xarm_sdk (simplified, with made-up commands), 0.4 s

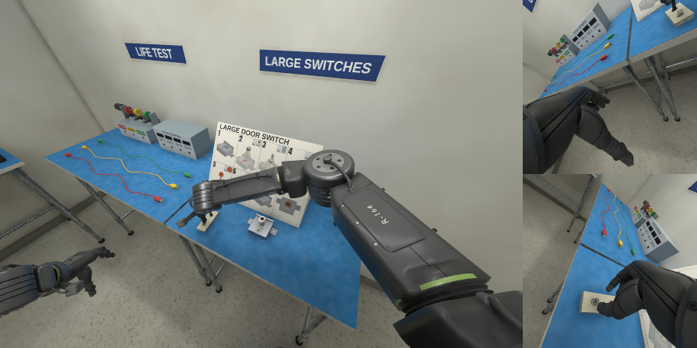R 541 119 55, 0 0 -100, 87 50 0, 12, tips 13 22 105, 13 57 105, 5 37 63, -8 34 56, -18 33 51. L 416 386 36, 0 0 -100, -100 0 0, 81, tips 13 10 103, 18 -89 104, 3 -90 105, -11 -90 102, -24 -88 86. Base. Head -10 40. Camera 150 -25 563, 75 -13 -65, -17 -99 -1
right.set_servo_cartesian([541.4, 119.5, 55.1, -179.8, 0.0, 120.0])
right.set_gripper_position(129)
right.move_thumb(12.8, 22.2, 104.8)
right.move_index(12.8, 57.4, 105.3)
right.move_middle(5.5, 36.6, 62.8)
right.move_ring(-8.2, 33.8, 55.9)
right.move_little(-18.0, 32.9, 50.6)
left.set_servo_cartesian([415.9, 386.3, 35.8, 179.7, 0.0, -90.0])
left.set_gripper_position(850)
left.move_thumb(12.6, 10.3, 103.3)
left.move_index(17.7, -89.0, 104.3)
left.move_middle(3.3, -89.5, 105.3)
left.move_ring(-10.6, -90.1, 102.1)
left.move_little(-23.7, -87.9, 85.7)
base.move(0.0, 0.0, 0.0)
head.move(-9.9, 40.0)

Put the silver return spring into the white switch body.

right.set_servo_cartesian([542.8, 119.5, 24.9, -180.1, 0.2, 120.0])
right.set_gripper_position(46)
right.move_thumb(13.0, 27.8, 104.6)
right.move_index(12.9, 51.5, 105.1)
right.move_middle(4.9, 36.7, 62.7)
right.move_ring(-8.2, 33.8, 54.9)
right.move_little(-17.7, 32.9, 50.1)
left.set_servo_cartesian([416.0, 386.3, 35.7, 179.8, 0.0, -90.0])
base.move(-0.1, 0.0, 0.0)
head.move(-10.0, 40.0)
